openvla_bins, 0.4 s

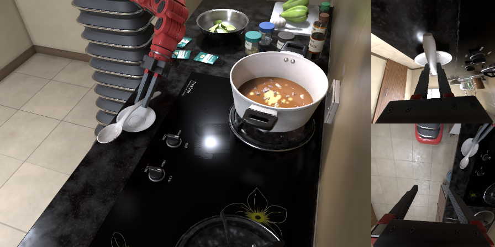R -459 -211 647, 4 71 70, 94 21 -27, 80. L -132 -64 953, -37 92 9, 82 37 -43, 18. Camera 665, -4 -71 -70

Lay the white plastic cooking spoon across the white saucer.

128 128 128 128 128 128 255 128 139 140 130 128 128 0
